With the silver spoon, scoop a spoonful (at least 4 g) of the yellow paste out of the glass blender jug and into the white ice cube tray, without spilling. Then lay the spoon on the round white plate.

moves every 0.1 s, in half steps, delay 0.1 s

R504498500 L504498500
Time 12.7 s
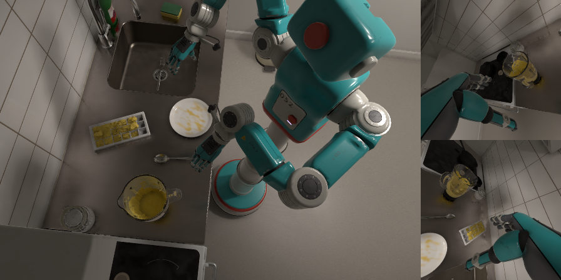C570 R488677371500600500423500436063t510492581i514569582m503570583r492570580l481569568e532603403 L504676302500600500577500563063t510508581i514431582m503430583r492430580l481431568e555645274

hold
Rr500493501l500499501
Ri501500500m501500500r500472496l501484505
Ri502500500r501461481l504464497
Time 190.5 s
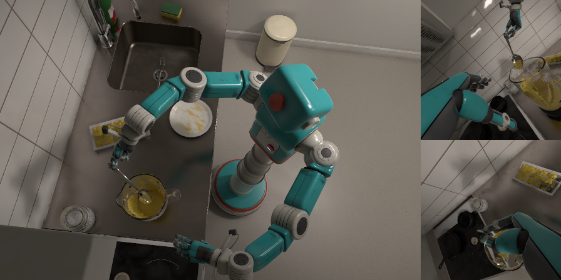C570 R442696297470530409459582540000t510527582i517533583m504535582r494528537l486528534e494685361 L495705250460586533588546488063t510508581i514431582m503430583r492430580l481431568e566702263

R517548483514484520500t508527483i495489494
R521548482515484524500
R521550482516482526500
R520552484515482524500
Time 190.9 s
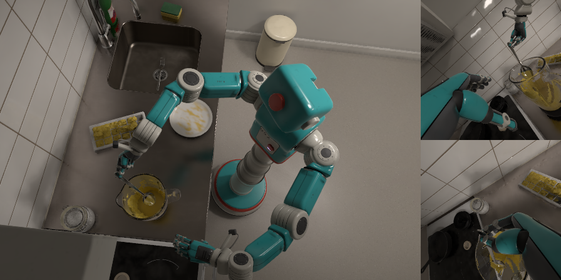C570 R444705293475534409444571542000t510527582i517533583m504534582r494528537l486528534e493688361 L495705250460586533588546488063t510508581i514431582m503430583r492430580l481431568e566702263

R517554483515482524500
R515554482517484522500
R512552474521484518500t506527483m499487491
R508548469525486516500
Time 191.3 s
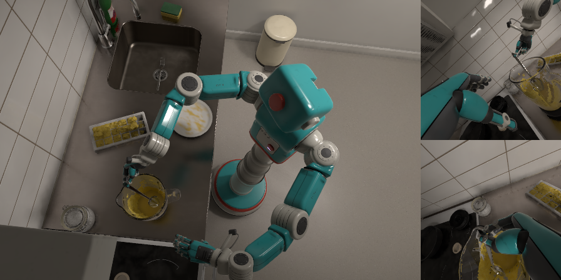C570 R447719288481543412426553542000t511527582i517534583m504534582r494528537l486528534e492694358 L495705250460586533588546488063t510508581i514431582m503430583r492430580l481431568e566702263

R507546472523488517500
R509544479519490516500
R510540488513494517500
R509536497507498514500
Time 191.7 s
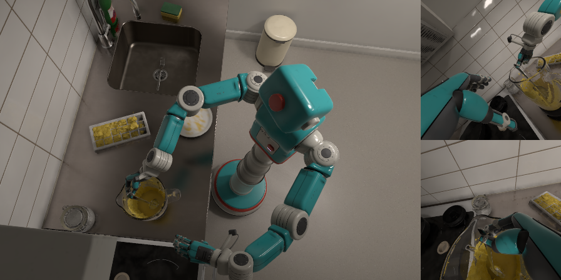C570 R448729282482554418417536542000t511527582i517534583m504534582r494528537l486528534e494697351 L495705250460586533588546488063t510508581i514431582m503430583r492430580l481431568e566702263

R506530500504500505500
R504522499503500497500
R506518498501500491500
R506512500500500487500
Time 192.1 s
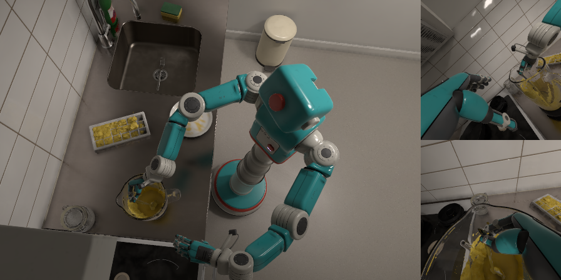C570 R448736281481557420416533543000t511527582i517534583m504534582r494528537l486528534e495700348 L495705250460586533588546488063t510508581i514431582m503430583r492430580l481431568e566702263

R506512500500500487500
R504514500500502487500
R504514500500506489500
R505512502503510490500
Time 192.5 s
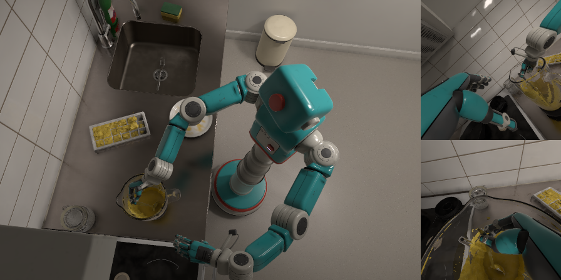C570 R449738280486558420419540543000t511527582i517534583m504534582r494528537l486528534e496702346 L495705250460586533588546488063t510508581i514431582m503430583r492430580l481431568e566702263

R508508504
hold
hold
Rt505527483
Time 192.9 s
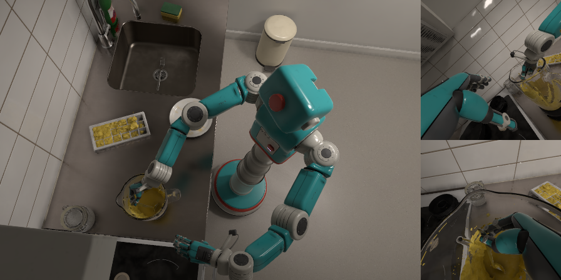C570 R449741279485560421423543547000t511527582i517534583m504534582r494528537l486528534e497703343 L495705250460586533588546488063t510508581i514431582m503430583r492430580l481431568e566702263

hold
hold
R507496506
R505494507
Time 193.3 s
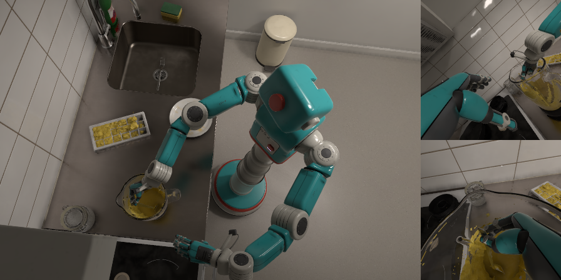C570 R449741279485560421423543547000t510527582i517533583m504534582r494528537l486528534e497703343 L495705250460586533588546488063t510508581i514431582m503430583r492430580l481431568e566702263

hold
hold
R507498506
hold
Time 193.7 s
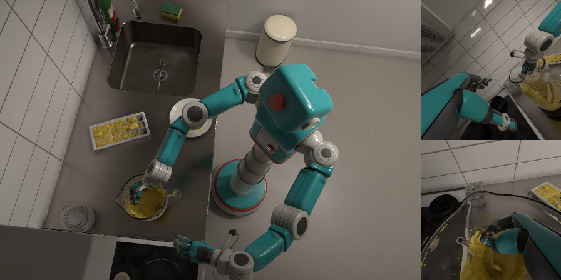C570 R448740279485560421423543547000t510527582i517533583m504534582r494528537l486528534e497703343 L495705250460586533588546488063t510508581i514431582m503430583r492430580l481431568e566702263

R508484510496498500500
R509460514490492497500
R505436519485490493500
R498420524480496486500
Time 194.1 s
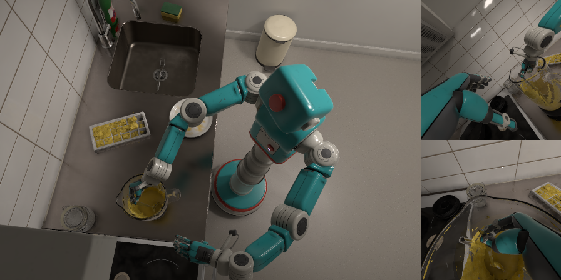C570 R449735280489556418422546542000t510527582i517533583m504534582r494528537l486528534e495699349 L495705250460586533588546488063t510508581i514431582m503430583r492430580l481431568e566702263

R491418529479504478500
R485424533477510472500
R482432537476514469500
R480438537476516469500
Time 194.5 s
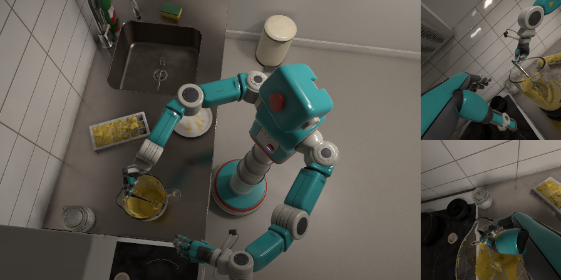C570 R446718286493543410433565536000t510527582i517533583m504534582r494528537l486528534e493694354 L495705250460586533588546488063t510508581i514431582m503430583r492430580l481431568e566702263

R480442539478518470500
R484446542479520473500
R489452540481522477500
R494456534484522480500
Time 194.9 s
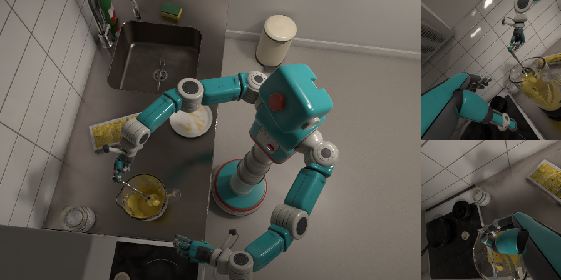C570 R440706294488530405454583532000t509527582i516533583m504535582r494528537l486528534e493690357 L495705250460586533588546488063t510508581i514431582m503430583r492430580l481431568e566702263

R498464530489522481500
R505474530490524485500
R509484524492520490500
R509494514496510495500
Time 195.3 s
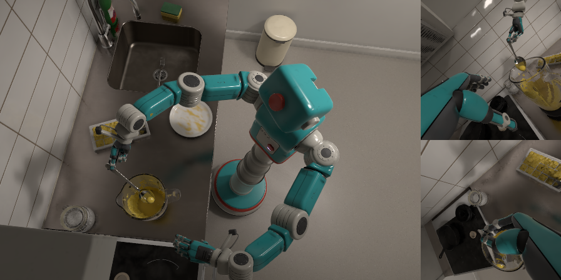C570 R438699299477524406468590531000t509527582i516533583m504535582r494528537l486528534e493688359 L495705250460586533588546488063t510508581i514431582m503430583r492430580l481431568e566702263

hold
hold
hold
hold
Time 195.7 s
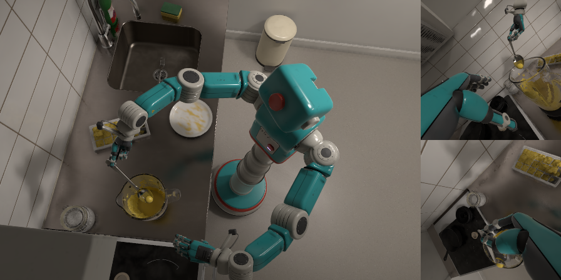C570 R439698300473523406472591531000t509527582i516533583m504535582r494528537l486528534e493687361 L495705250460586533588546488063t510508581i514431582m503430583r492430580l481431568e566702263

R507500502
R506500500
hold
hold
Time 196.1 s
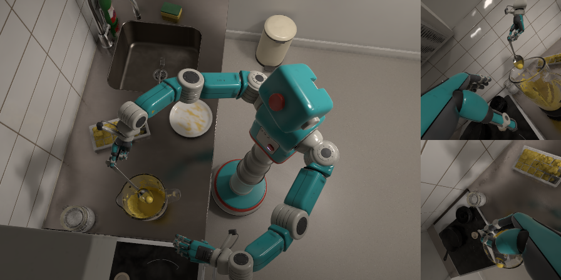C570 R439698300473523406472591531000t509527582i516533583m504535582r494528537l486528534e493687361 L495705250460586533588546488063t510508581i514431582m503430583r492430580l481431568e566702263

hold
hold
hold
hold
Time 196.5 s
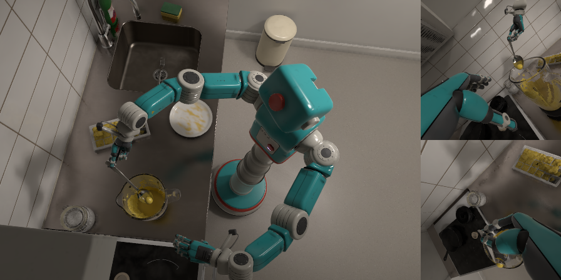C570 R439698300474523406472591531000t509527582i516533583m504535582r494528537l486528534e493687360 L495705250460586533588546488063t510508581i514431582m503430583r492430580l481431568e566702263

hold
hold
hold
R508498505t507527483i496487494m499486491
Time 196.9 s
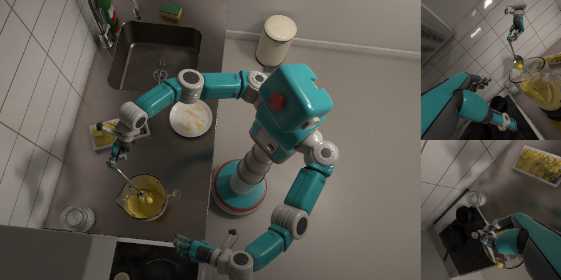C570 R439698300474523406472591531000t509527582i516533583m504535582r494528537l486528534e493687360 L495705250460586533588546488063t510508581i514431582m503430583r492430580l481431568e566702263

R513490517499506498500
R516482530497514499500
R518476542497518499500i498488494m499487492
R519476551499520498500e503484544
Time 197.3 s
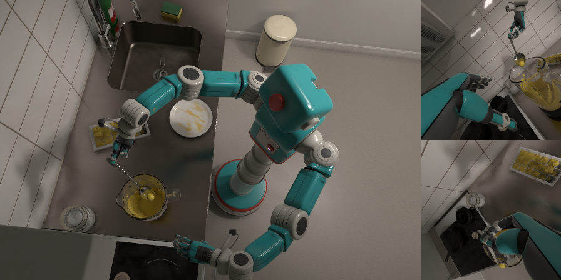C570 R440696303469523408474591532000t509527582i514533583m504535582r494528537l486528534e493687365 L495705250460586533588546488063t510508581i514431582m503430583r492430580l481431568e566702263

R513482557499520498500
R507490564497518499500i499489495m499486491
R499502571499518498500
R493510579500518500500
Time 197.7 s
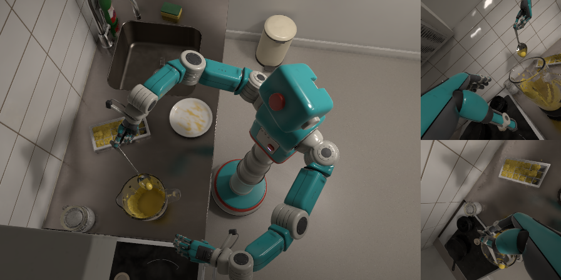C570 R441693317455522413480592534000t509527582i513534583m504535582r494528537l486528534e494685380 L495705250460586533588546488063t510508581i514431582m503430583r492430580l481431568e566702263

R492512582500518500500
R492514582500518500500
R494520581500518500500
R495528579500516500500
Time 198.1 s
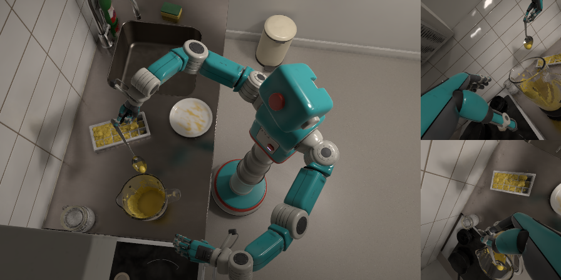C570 R438696334444522420485592537000t509527582i512534583m504535582r494528537l486528534e497690392 L495705250460586533588546488063t510508581i514431582m503430583r492430580l481431568e566702264

R497536578502516499500
R501542577502514499500
R502546574503514501500
R503550571503514501500t506527484
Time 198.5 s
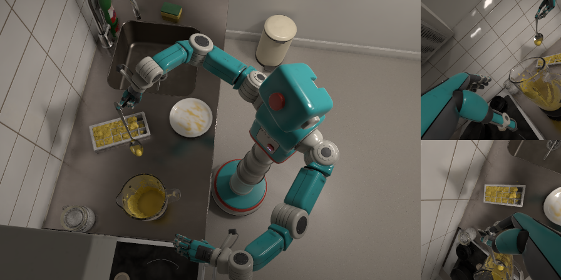C570 R437703349436523427489592539000t509527582i512534583m504535582r494528537l486528534e501694399 L495705250460586533588546488063t510508581i514431582m503430583r492430580l481431568e566701264

R503550571501514502500
R505550571500514500500
R505550571502514499500
R503550571503512501500
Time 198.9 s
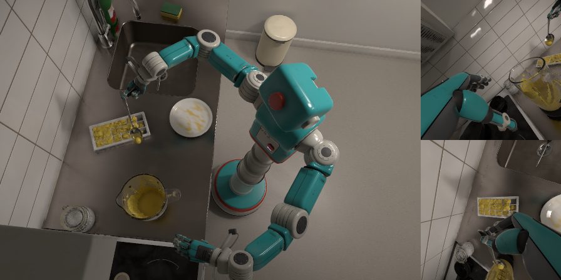C570 R437716367428523435493591541000t509527582i512534583m504535582r494528537l486528534e509700410 L495705250460586533588546488063t510508581i514431582m503430583r492430580l481431568e566701264

R503550571503512501500
R502552570503514501500
R502550563504514500500e516514509
R503548554507512502500
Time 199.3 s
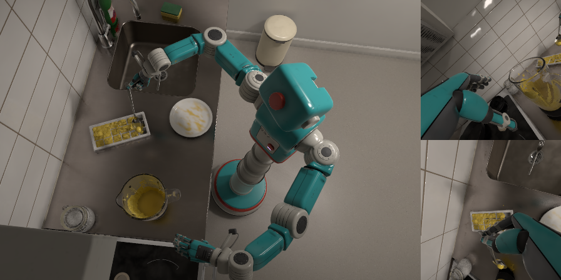C570 R436727383422524443496590543000t509527582i512534583m504535582r494528537l486528534e515703414 L495705250460586533588546488063t510508581i514431582m503430583r492430580l481431568e565702264

R501546544511510502500t505527484
R502550540516510503500
R501550538516512503500
R500548534518510504500
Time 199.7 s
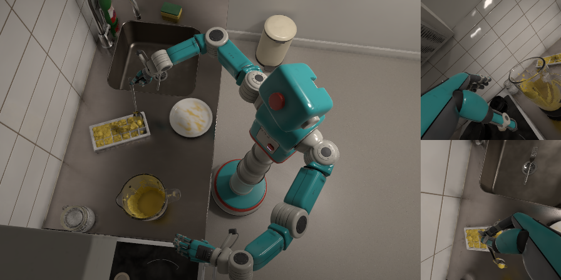C570 R436738393417528451498586552000t508527582i512534583m504535582r494528537l486528534e516704415 L495705250460586533588546488063t510508581i514431582m503430583r492430580l481431568e565702264

R504534522520508503500
R507518508522506502500
R509500495525502504500
R510490486527500503500
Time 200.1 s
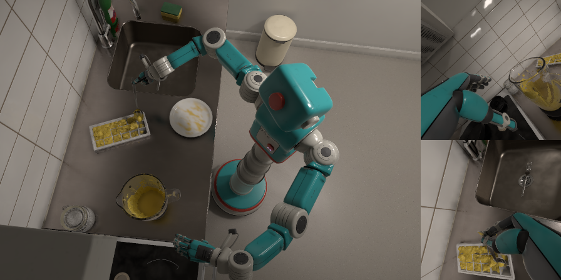C570 R436745397414533460499576565000t508527582i512534583m504535582r494528537l486528534e514704414 L495705250460586533588546488063t510508581i514431582m503430583r492430580l481431568e565702264

R510484481527500503500
R509484479527500503500
R508486476525500504500
R507488474525500504500
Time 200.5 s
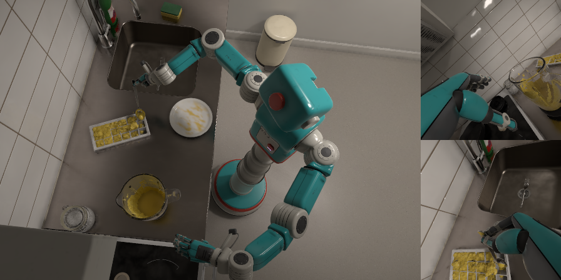C570 R437742393414538467498562579000t508527582i512534583m504535582r494528537l486528534e512703412 L495705250460586533588546488063t510508581i514431582m503430583r492430580l481431568e565702264

R507488474522500502500
R507488474522500502500
R507490474522500502500
R507492472522500502500
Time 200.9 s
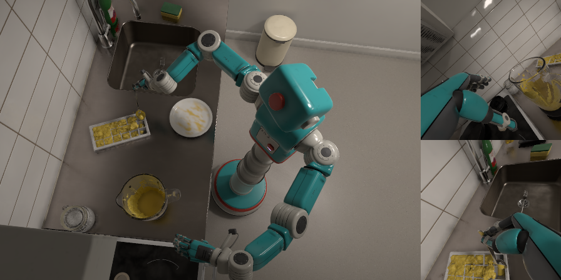C570 R438740387413542474497547588000t508527582i512534583m504535582r494528537l486528534e509703409 L495705250460586533588546488063t510508581i514431582m503430583r492430580l481431568e565702264

R505492475520500503500
R506490481516500503500
R507494489
R505496496503500501500
